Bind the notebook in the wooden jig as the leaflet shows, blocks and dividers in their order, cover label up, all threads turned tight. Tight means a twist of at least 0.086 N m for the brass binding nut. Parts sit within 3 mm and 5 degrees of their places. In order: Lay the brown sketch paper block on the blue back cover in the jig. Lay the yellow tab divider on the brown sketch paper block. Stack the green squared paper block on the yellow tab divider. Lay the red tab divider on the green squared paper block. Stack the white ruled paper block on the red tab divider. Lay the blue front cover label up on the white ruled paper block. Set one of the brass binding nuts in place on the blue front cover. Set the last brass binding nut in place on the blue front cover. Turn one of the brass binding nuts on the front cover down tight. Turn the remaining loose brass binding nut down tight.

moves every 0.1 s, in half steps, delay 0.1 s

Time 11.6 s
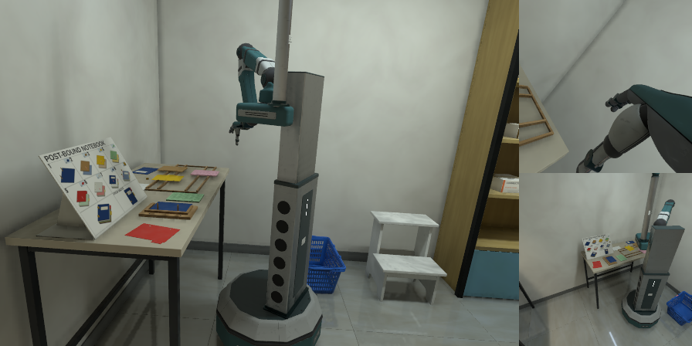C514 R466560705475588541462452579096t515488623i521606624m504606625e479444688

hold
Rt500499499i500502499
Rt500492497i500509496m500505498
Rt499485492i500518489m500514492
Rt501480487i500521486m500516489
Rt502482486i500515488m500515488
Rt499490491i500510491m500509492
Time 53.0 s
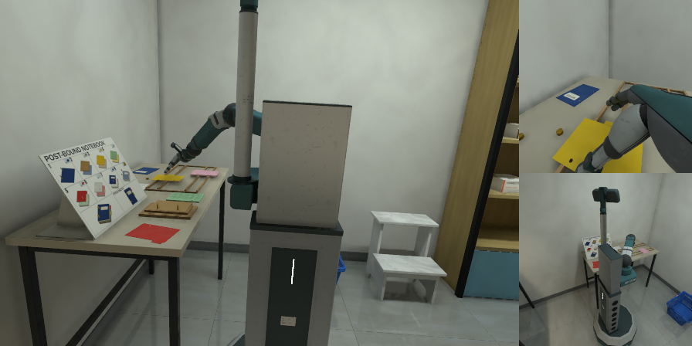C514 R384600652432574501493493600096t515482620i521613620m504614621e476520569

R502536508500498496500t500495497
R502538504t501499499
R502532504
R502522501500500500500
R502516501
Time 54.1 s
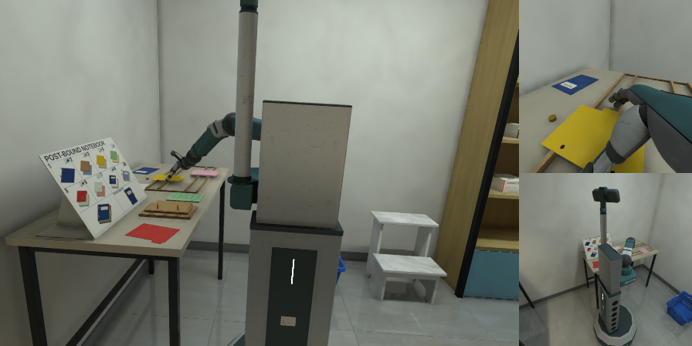C514 R384610653434575500492493599096t515478618i521615619m504615620e475528571

Ri500487506m500488505
Rt500513505i500486503m500489502
Rt499512503m500503499
Rt499511502i500488500m500505499
Rt498509501i500490500
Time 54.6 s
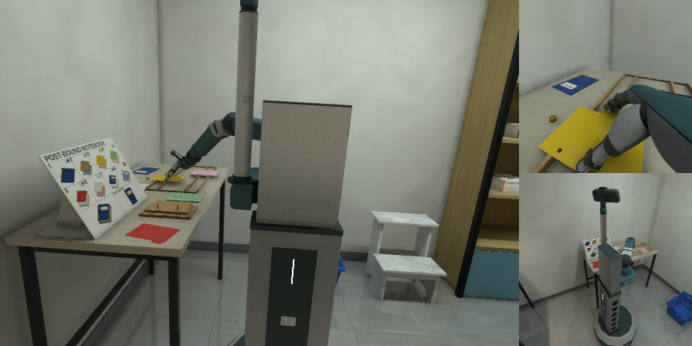C514 R384609653434575500493493599092t517493624i521594626m504607624e475528570

Rt498513500i500490499
Rt498513500i500490500
Rt498500500i500499500m500499500
Rt498504501i500499500m500495501
Rt498512502i500495500m500491502
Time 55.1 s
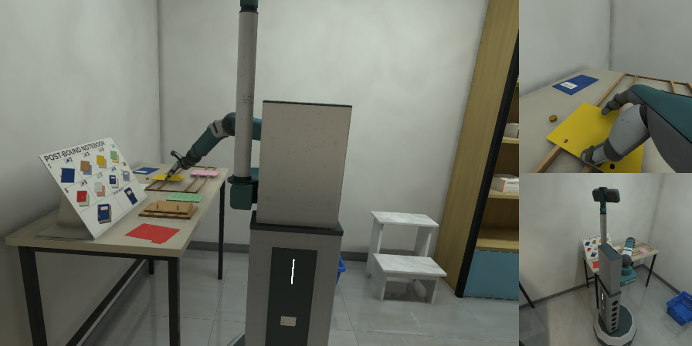C514 R384610653434575500493493599081t517501625i521584626m504610624e475528571

Rt499520501i500490500m500490502
hold
hold
hold
hold
R502500501t498514500i500501500m500489502
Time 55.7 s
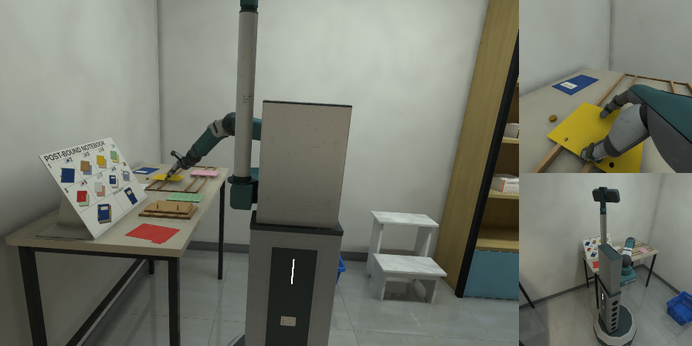C514 R384610653434575500492493599074t518505626i521574626m504613624e475528570

R502498501t498512500i500502500
R502494501t497511500i500503500m500490502
R500488500t498510500i500503500
R500482500t498509500
R500478500t499508500i500502500
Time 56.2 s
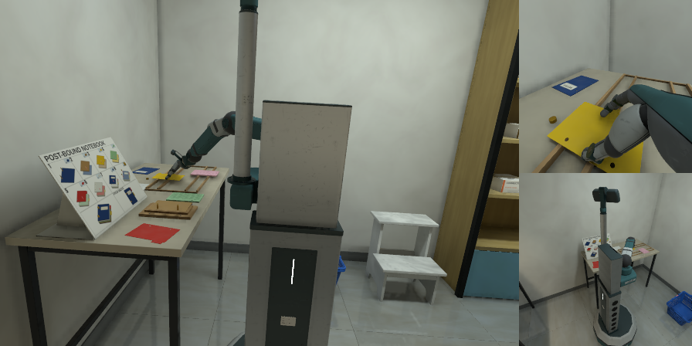C514 R384608653434575500493493599075t517505626i521577626m503613624e476526570

R508476495m501490501
R516474489
R533474476
R552476461500502500500
R571482445t499508500
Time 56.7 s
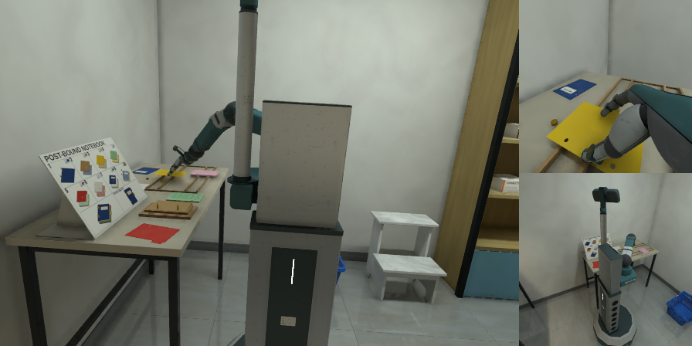C514 R391601649434575501493493599077t516504626i521579626m504612623e478513569

R586486433498502499500i500501500
R593488425498502499500
R593488425498504499500
R584490432
R570492439498502499500
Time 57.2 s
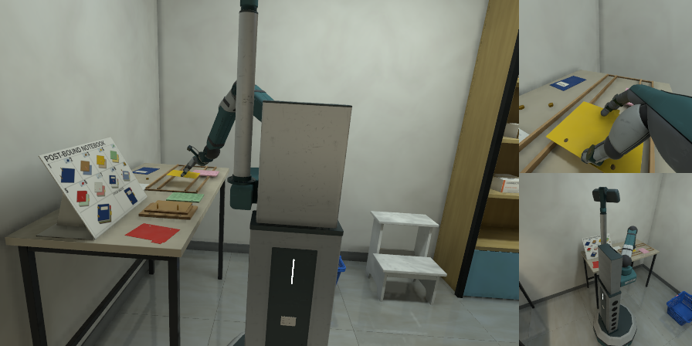C514 R414598631434575503496493600077t516503625i521579626m504612623e486491563

R550496456
R532498470
R516498486500500500500
hold
hold
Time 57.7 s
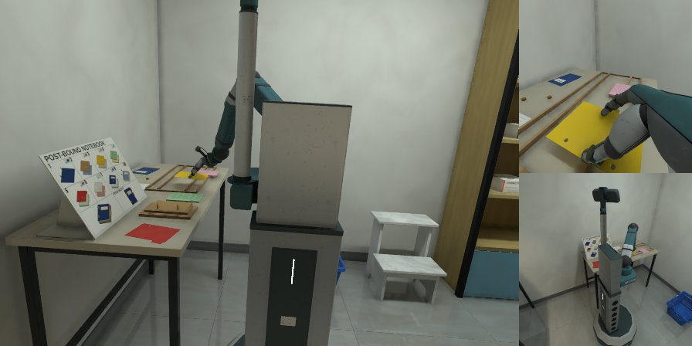C514 R422597625434575504497493600077t516503625i521579626m504612623e489486561

hold
B497500500
B489500500
B478500500
R500498496 B465500500
B454500500
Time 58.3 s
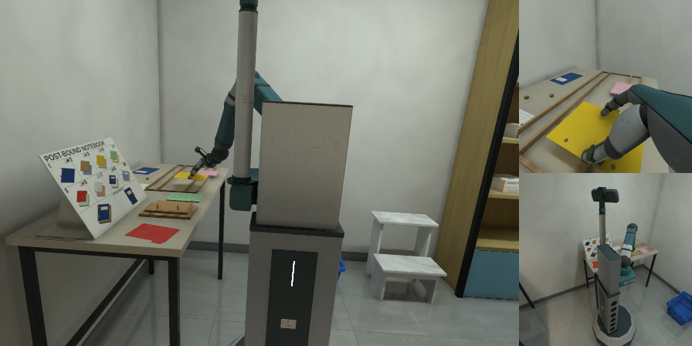C514 R421597619434575503497493600077t516503625i521579626m504612623e488486552

B445500500
B439500500
B434500499
B431500499
B432500499
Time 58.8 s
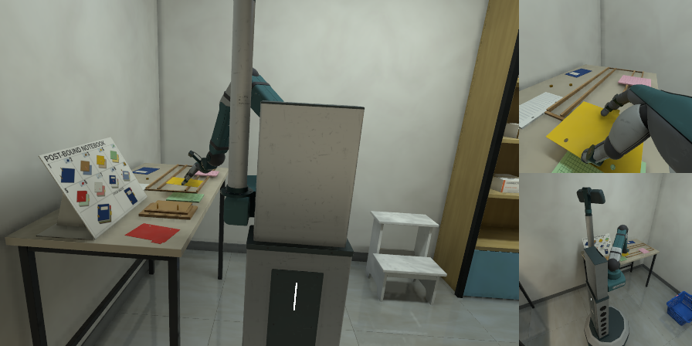C514 R420597588434575503497493600077t516503625i521579626m504612623e487486521

B435500500
B440500500
B447500500
B457500500
B468500500
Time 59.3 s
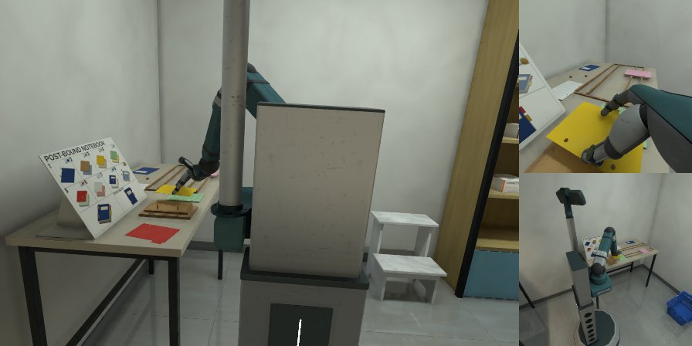C514 R418597557434575504497493600077t516503625i521579626m504612623e485486491

B480500500
hold
hold
hold
hold
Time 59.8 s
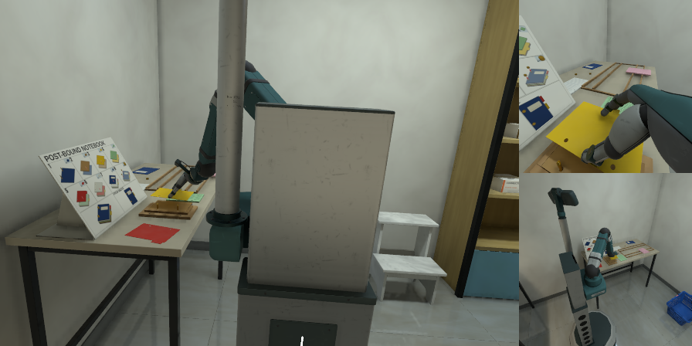C514 R418597550434575503497493600077t516503625i521579626m504612623e485486486

hold
hold
R500500500
R500502493498498499500
R499504486497498498500
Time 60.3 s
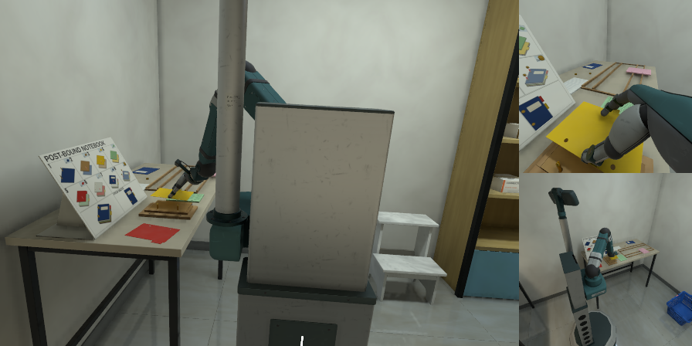C514 R418597550434575503497493600077t516503625i521579626m504612623e485486486

R498508480496496495500
R497510477496496495500
R497510482
R497510489497498498500
R499508495
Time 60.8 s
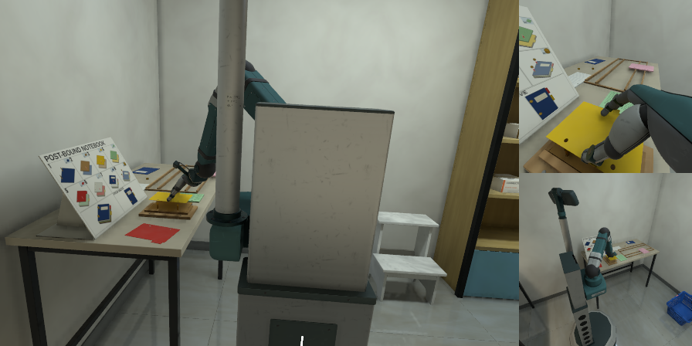C514 R418600545436577500494496600077t516503625i521579626m504612623e484486485

R501504498
hold
hold
R500500500
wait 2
R500502500
hold
R500504500502500501500
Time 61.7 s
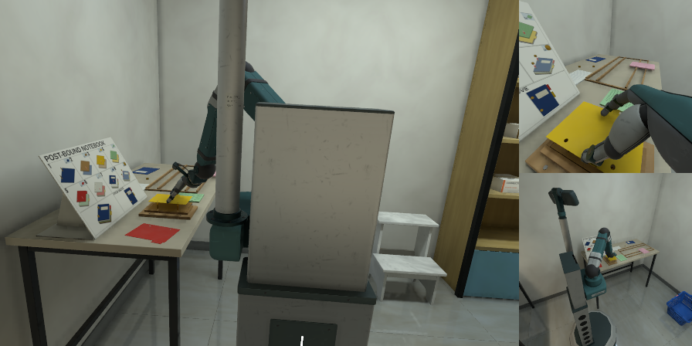C514 R417601545437578499494497600077t516503625i521579626m504612623e484486485

R500506500
R500506500
R500506500
R502506501
R502506501
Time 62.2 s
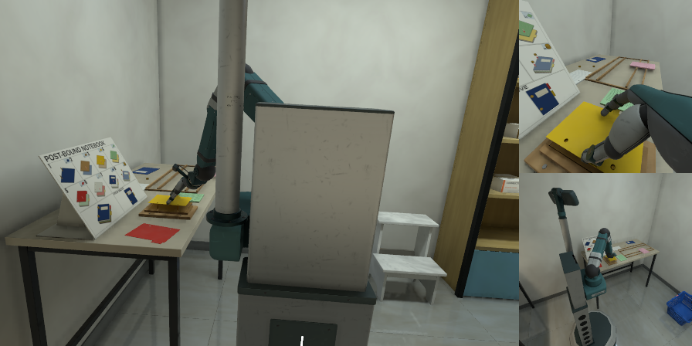C514 R417602545437577499494496600077t516503625i521579626m504612623e483487486

R500506500
R500506500
R500504500
R500504500
hold
